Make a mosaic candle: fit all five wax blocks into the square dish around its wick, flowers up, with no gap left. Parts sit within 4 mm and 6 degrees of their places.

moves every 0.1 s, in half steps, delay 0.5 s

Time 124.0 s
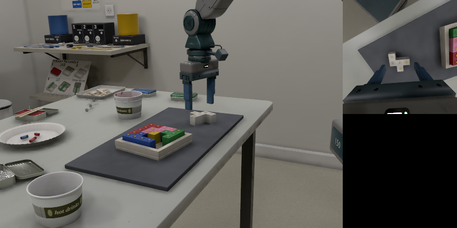C517 R520570504499600500425499434079e567458452

R503526500
R500528500
R499524498
R500518500
hold
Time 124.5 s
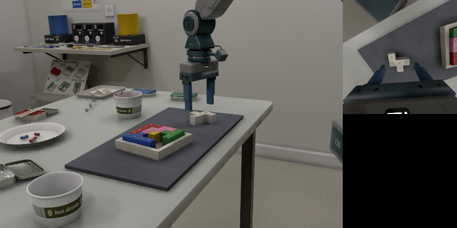C517 R521572504499600500425499434079e567458452

R501504502
hold
R500500500500500500480
hold
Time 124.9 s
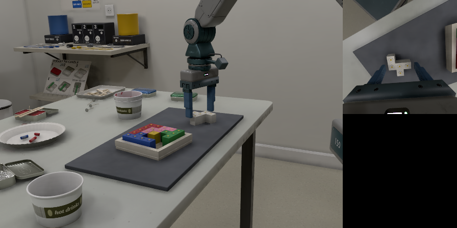C517 R520576504499600500425499434079e565460454

hold
hold
hold
R500500500500500500493
R500500500500500500504
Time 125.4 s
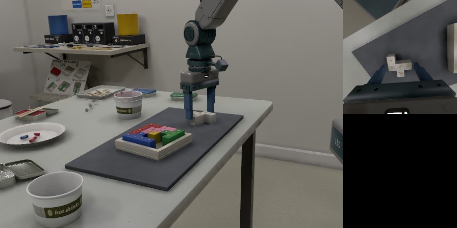C517 R521577504499600500425499434065e565460454

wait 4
R500470500
R497442495500504500500
R482424471500524500500
R465430444500546500500
R452448424499562498500
R449468416500568500500
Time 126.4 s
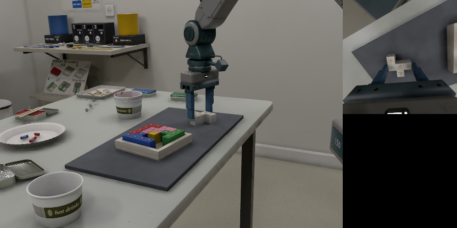C517 R521576504499600500425499434065e565460453

R447486415500570500500e483510431
R449494414500572500500e479514432
R449498416500572500500
R448500419500572500500
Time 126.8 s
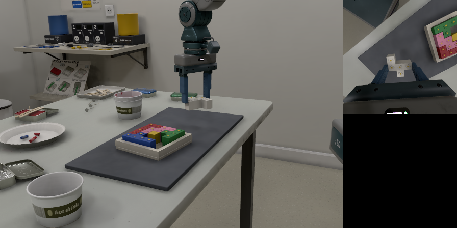C517 R515562495499600500410499457065e569455444

R447500415500570500500
R445502411498568501500
R450510418500560503500
R458520429501550502500
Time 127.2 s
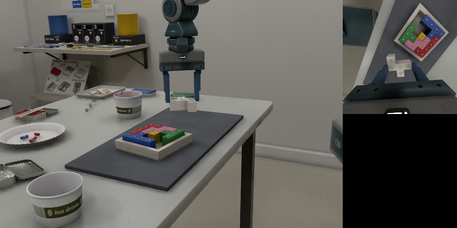C517 R504560478499600500400499505065e565457430

R472530453500530500500
R486534476500514500500
R495524496
hold
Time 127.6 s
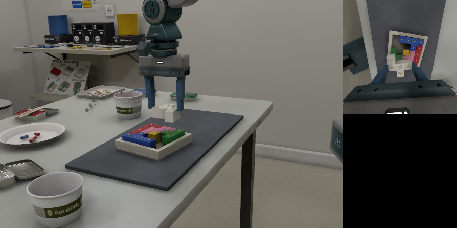C517 R494561460499600500413499549065e562463418

hold
hold
hold
hold
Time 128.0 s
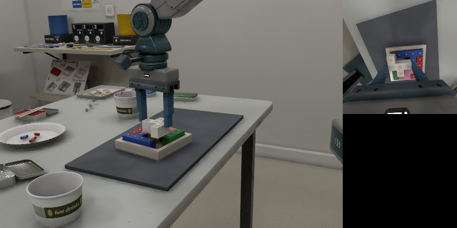C517 R490566454499600501421498561065e559467414

hold
R500502500
R498506501
R498510501
R498510501
R500510500
R500512500
R500512500
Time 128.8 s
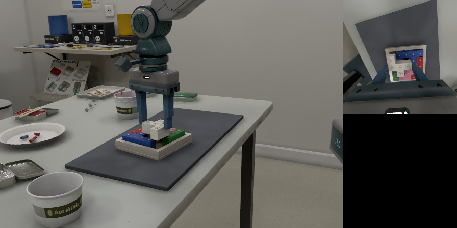C517 R490567454498600501421498561065e558467414

R500512500
R500510500
R500512500
R500512500
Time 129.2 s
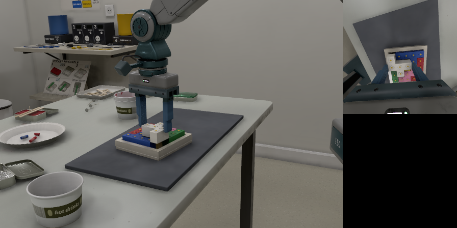C517 R490569454498600501421498561065e557468414

R500512500
R500508500
hold
hold
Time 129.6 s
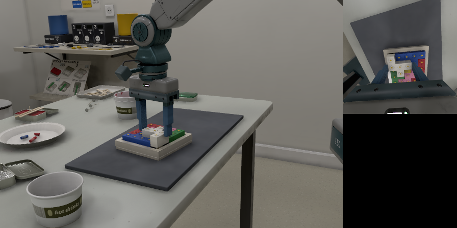C517 R490571454499600501421498561065e556470414

hold
R500500500499500498514
R500500500499500498506
hold
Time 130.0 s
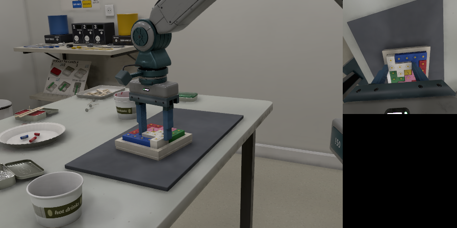C517 R490574454498600501421498561065e556470414

hold
hold
hold
R500474500502500506500
R502444499503500515500
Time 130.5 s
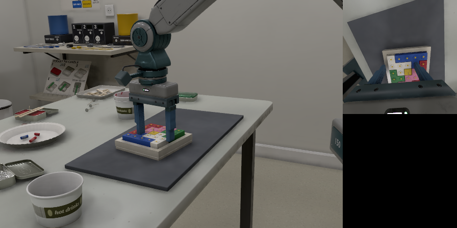C517 R490574454499600500421499561071e555471414

R506416498504500534500
R509406499507500551500e609406502
R514404500508500563500
R522410497509500565539
R534432496507500556500
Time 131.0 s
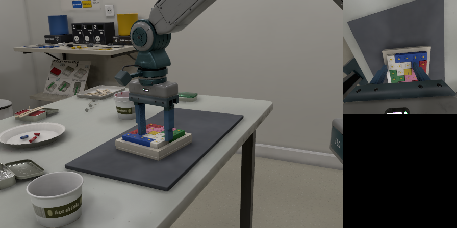C517 R489571454497600501421497561071e559467414

R544454493507500544500
R539478497505500528500
R527490500503500515500e544484542
R516500499500500507500e521494527
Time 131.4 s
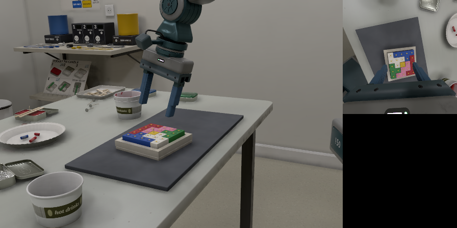C517 R492552454461592505428466560071e583447418

R514502495501500504500e518496526
R514502500e513496522
hold
hold
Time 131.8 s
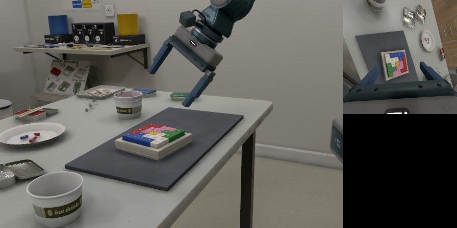C517 R499543453438578508440445559110e600439432

hold
hold
hold
hold
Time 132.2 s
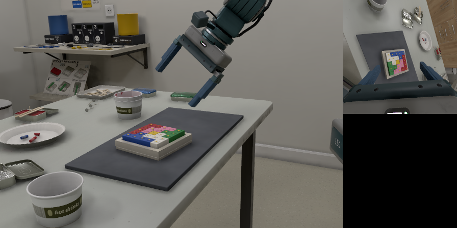C517 R502544453436576509442444559110e603439436

hold
hold
hold
hold
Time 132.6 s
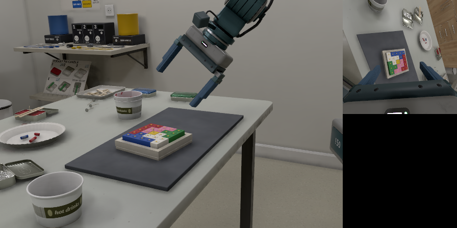C517 R502544452436576509442444558110e603439436

hold
hold
hold
hold
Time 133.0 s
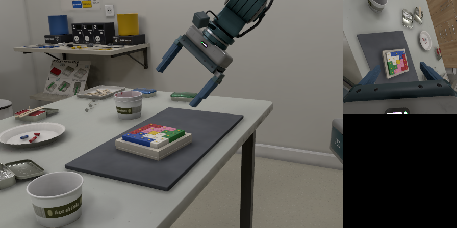C517 R502544452436576509442444558110e603439436

hold
hold
hold
hold
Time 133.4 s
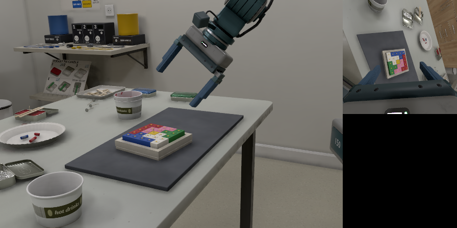C517 R502544452436576509442444558110e603439436

done
